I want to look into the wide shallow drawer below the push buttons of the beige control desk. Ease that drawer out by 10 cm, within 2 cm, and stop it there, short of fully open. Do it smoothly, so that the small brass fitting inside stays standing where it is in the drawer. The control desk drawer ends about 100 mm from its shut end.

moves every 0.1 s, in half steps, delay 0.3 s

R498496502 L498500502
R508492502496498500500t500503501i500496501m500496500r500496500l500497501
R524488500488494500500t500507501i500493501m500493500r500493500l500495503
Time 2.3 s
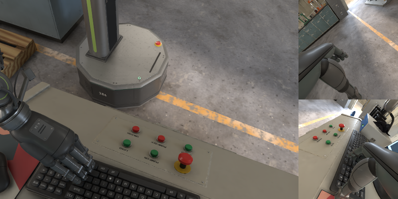C554 R457660322500600500594500465114t518487647i525624648m505625649r485625645l467623622e414568399 L647667616500600500406500535114t518513647i525376648m505375649r485375645l467377622e565646679

R548480497480490502500t500510501i500491500m500490500r500490500l500493503 L500498502
R570472495474486504500t500510500i500491500m500490500r500490500l500494503
R592468493468484506500t500510500i500491500m500490500r500490500l500495502
R612464495462480508500t500505500i500498500m500498500r500495500l500495502
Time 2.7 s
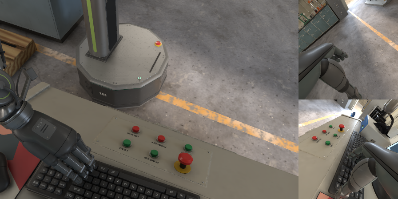C554 R459659321500600497594499466107t518493648i525618650m505619649r485619645l467619624e414566399 L647667616500600500406500535114t518513647i525376648m505375649r485375645l467377622e565646679

R626464499458480510500t500516501i500491501m500495500r500497500l501495502
R634466504456480515500t500501500i500499500m500497500e590422483
R628472515458482516500t500505500i500498500e582438487
R618478529460482518500t501514499i500493500m500495500
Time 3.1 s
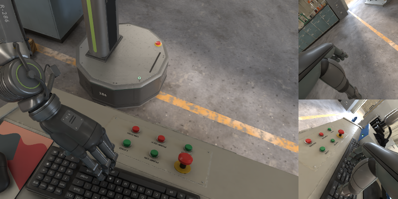C554 R474654319498598479597497476088t518504648i525609649m505610649r485609645l467611628e421556397 L647667616500600500406500535114t518513647i525376648m505375649r485375645l467377622e565646679

R604480539462484516500t500496499i500500499m500501500l500499501
R589484547466484514500i500503499m500501500
R573486551468484512500l499500500e490508500
R561488555470484512500t500496500l500501500e468534500
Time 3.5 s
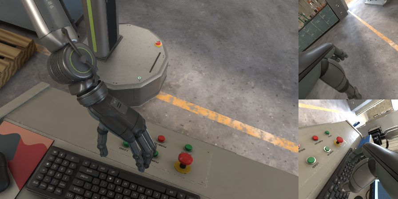C554 R495650319492590457599502486068t518517648i525601650m505604649r485608645l467609629e435545395 L647667616500600500406500535114t518513647i525376648m505375649r485375645l467377622e565646679

R557498569470480516500e442570499
R553508585470476520500e432606499
R551522597470472526500e430648499
R549532603470470528500
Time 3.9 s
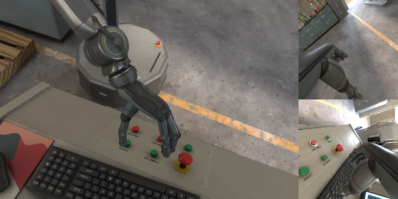C554 R507648326490580440599508493084t518505648i525606649m505606649r485608645l467608629e435545395 L647667616500600500406500535114t518513647i525376648m505375649r485375645l467377622e565646679

R547544603474470532500
R543552602478472534500
R541558598482474536500
R539564594484476536500
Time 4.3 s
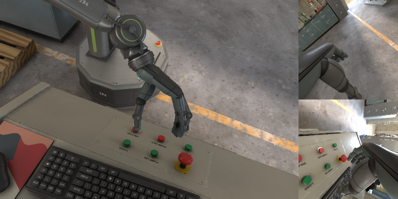C554 R515651340489567427598521505084t518505648i525607649m505606649r485608645l467609629e424565395 L647667616500600500406500535114t518513647i525376648m505375649r485375645l467377622e565645679

R537568590488476538500
R535570586490478538500
R533574584492480540500
R531578578494484542500
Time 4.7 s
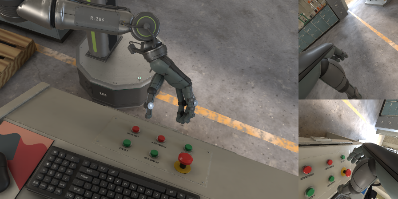C554 R521661355488557419590541515084t518505648i525607649m505606649r485608645l467609629e422599398 L647667616500600500406500535114t518513647i525376648m505375649r485375645l467377622e565646679

R529580574495484544500
R527584568495486546500
R523588562495488548500
R519590552495492550500
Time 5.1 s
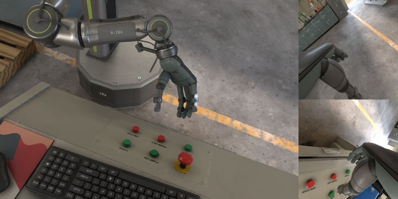C554 R526673367485550415576561522084t518505648i525607649m505606649r485608645l467609629e432632408 L647667616500600500406500535114t518513647i525376648m505375649r485375645l467377622e565646679

R514588540495494550500
R508584524493496552500
R502580510491498552500
R496572496487500550500
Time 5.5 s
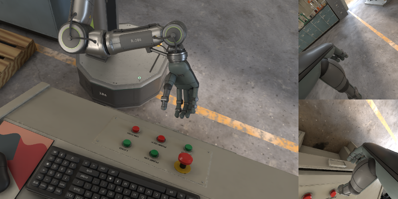C554 R530687376478542412556579524084t518505648i525607649m505606649r485608645l467609629e448657426 L647667616500600500406500535114t518513647i525376648m505375649r485375645l467377622e565646679

R490564484485502550500
R484550468481504548500
R480538458479504544500
R477524452478504538500
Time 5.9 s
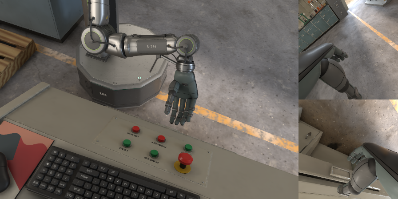C554 R530699378469530410531593520084t518505648i525607649m505606649r485608645l467609629e463669441 L647667616500600500406500535114t518513647i525376648m505375649r485375645l467377622e565646679

R477514454480504530500
R482506460484504520500
R486502468488502512500
R490500478
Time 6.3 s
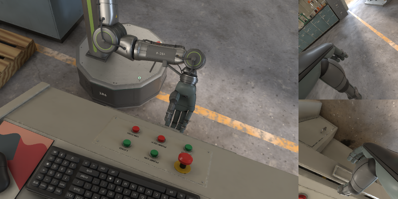C554 R527704372462511408508599509084t518505648i525607649m505606649r485608645l467609629e472672446 L647667616500600500406500535114t518513647i525376648m505375649r485375645l467377622e565646679

hold
hold
R496498498
hold
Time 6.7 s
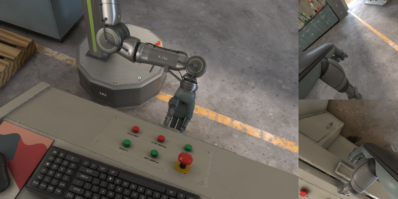C554 R526704368460503408501600503084t518505648i525607649m505606649r485608645l467609629e475672446 L647667616500600500406500535114t518513647i525376648m505375649r485375645l467377622e565645680

hold
hold
hold
R496498500
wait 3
Rt500502500i500497500m500498500r500498500l500496501
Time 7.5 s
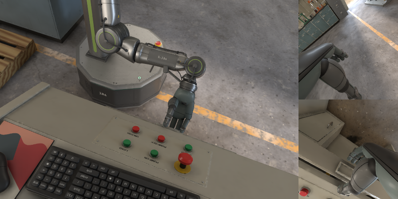C554 R525704367460502408501600502084t518505648i525607649m505606649r485608645l467609629e474671446 L647667616500600500406500535114t518513647i525376648m505375649r485375645l467377622e565645679

Rt500505500i500493500m500495500r500495500l500493501
Rt500508500i500491500m500492500r500492500l500491501
Rt500510500i500490500m500490500r500490500l500490500
Rt500511500i500490500m500489500r500490500l500490500
Rt500511500i500501500m500500499r500489500l500491500
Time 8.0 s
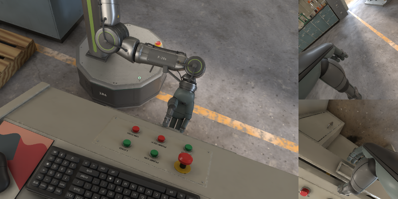C554 R525704367460502408501600502079t518507648i525603649m505604649r485605645l467604630e474671446 L647667616500600500406500535114t518513647i525376648m505375649r485375645l467377622e565645679

Rt500509500i500502500m500502500r500501500l500497500
Rt500510499i500493500m500496499r500498500l500502500
Rt501521496i500483499m500489499r500496499
Rt502531493i499478497m500486498
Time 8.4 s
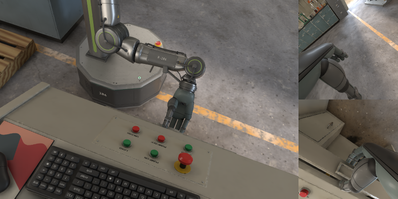C554 R525705367460503408501600503061t518517648i525596649m505596649r485595645l467591630e474672446 L647667616500600500406500535114t518513647i525376648m505375649r485375645l467377622e565646680

Rr500494499
R500496502t503534491i499478496m500486497l500498500
R502496508l500497500
R506496516
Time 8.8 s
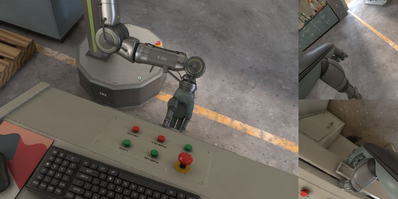C554 R525704367460503408501600503058t518520648i525595649m504596649r485596645l467593630e474671446 L647667616500600500406500535114t518513647i525376648m505375649r485375645l467377622e565645680

R510496526
R514496538
R517496546
R521496554
R521496558
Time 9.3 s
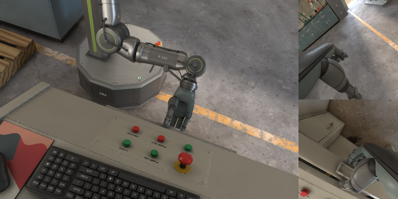C554 R526704369460503408500600503058t518520648i524595649m504596649r485596645l467590630e475672447 L647667616500600500407500535114t518513647i525376648m505375649r485375645l467377622e565645679

R523498560
R523496562
R523498560
R521496556
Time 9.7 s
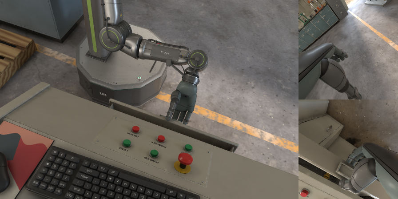C554 R529704377460503408500600503058t518520648i524595649m504596649r485596645l467590630e477674452 L647667616500600500406500535114t518513647i525376648m505375649r485375645l467377622e565645680

R519496550
R516496542
R512496534t502533491
R508498524
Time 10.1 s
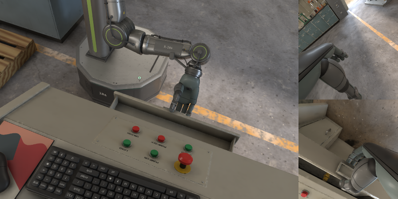C554 R532704385460502408500600503058t518520648i524595649m504596649r485596645l467590630e480676460 L647667616500600500406500535114t518513647i525376648m505375649r485375645l467377622e565645680

hold
hold
hold
hold
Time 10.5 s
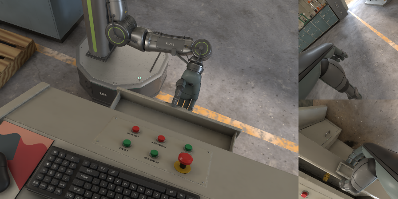C554 R534704390460503408500600503058t518520648i524595649m504596649r485596645l467590630e481678464 L647667616500600500406500535114t518513647i525376648m505375649r485375645l467377622e565645680

R502496506t501517497i500489499m501493499r500497500
Rt500501500i500500501m500500501r500500501
R502496508t500499500i500501500m500501500r500501500l500501500
R502496508
R502498512t500499500i500500499m500500499r500501499l500502500
R504498518l500502500
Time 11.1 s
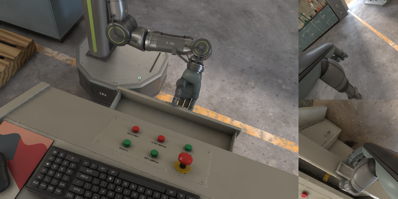C554 R534704391460503408501600503061t518518648i525597650m504597650r485597645l467590630e482678465 L647667616500600500406500535114t518513647i525376648m505375649r485375645l467377622e565645680

R510500530t500495500i500504500m500504500r500505500l500506500
R514500542t500491500i500508500m500508500r500508500l500511500 L498498500
R519500554t500489500i500510500m500510500r500510500l500514499
R523500562t500489500i500510500m500510500r500510500l500513498
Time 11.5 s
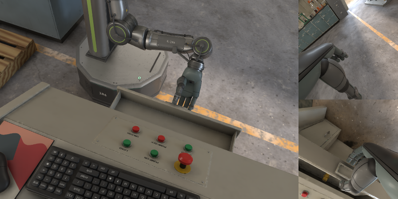C554 R535704393460502408501600502063t518517648i525598649m504598649r485598644l467592630e482678467 L647667616500600500406500535114t518513647i525376648m505375649r485375645l467377622e565645680

R523498564t500490500i500510500m500510500r501510500l500510497
R521498560t500490500i500509500m500510500r501510500l500508497
R517500548t500489500i500510500m500510500r500509500l500508496
R512500534r500507500l500506497
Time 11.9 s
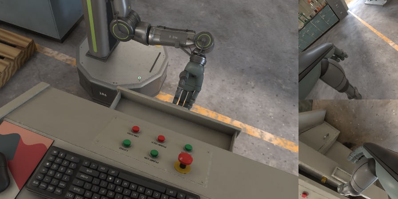C554 R538704401460503408501600502089t518504648i525611649m504611649r485611645l467610629e485679474 L647667616500600500406500535114t518513647i525376648m505375649r485375645l467377622e565646679

R506500518i500501500m501502499r500503500
Rm501499499r500499500l499504498
Rm500498500
R498498500
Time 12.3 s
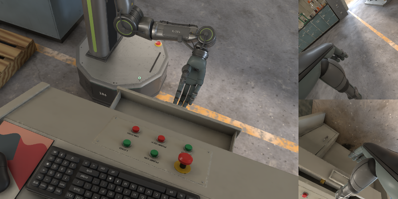C554 R541704409460502408501600502112t517492648i525622649m504622650r485622645l468616626e488680482 L647667616500600500406500535114t518513647i525376648m505375649r485375645l467377622e565646679

hold
hold
hold
hold
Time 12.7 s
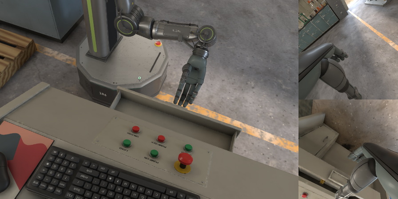C554 R541704410460502408501600502109t517492648i525617651m505620649r485621645l467617626e488680483 L647667616500600500406500535114t518513647i525376648m505375649r485375645l467377622e565645680

hold
hold
hold
hold
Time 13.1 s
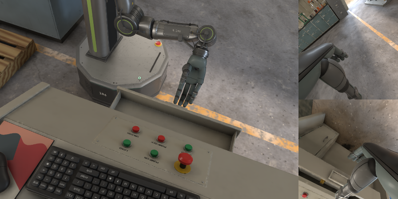C554 R541704410460502408501600502109t517492648i525617651m505620649r485621645l467617626e488680483 L647667616500600500406500535114t518513647i525376648m505375649r485375645l467377622e565645680

done
